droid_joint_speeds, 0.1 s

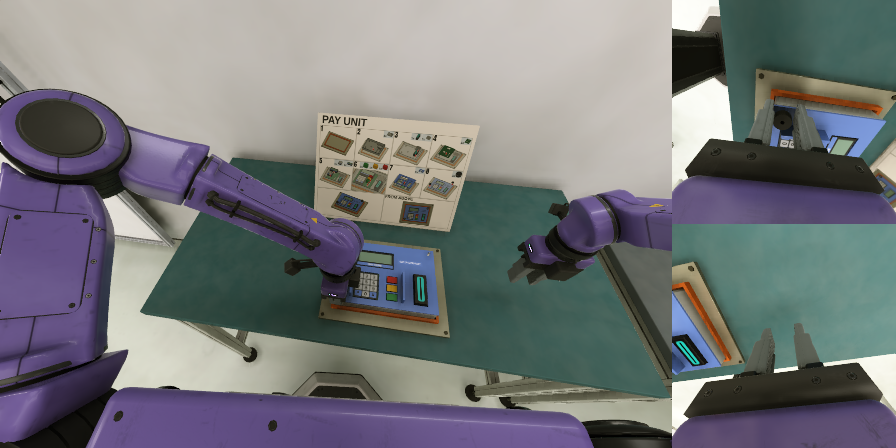R joints 170 39 -17 124 116 51 5, 380 -400 116, 0 0 -100, -10 -100 0, 30. L joints 119 13 55 120 -58 -62 13, 343 11 65, 0 0 -100, 99 -13 0, 30. Torso joints 787. Base. Camera 124 3 633, 59 3 -81, 5 -100 0

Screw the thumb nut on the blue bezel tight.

[-0.02, 0.01, 0.01, -0.01, 0.00, 0.00, 0.00, 0.68, 0.39, -0.35, -0.24, 0.03, 0.28, 0.49, 1.91, 0.69, 0.001, 0.000, 0.000, 0.00]
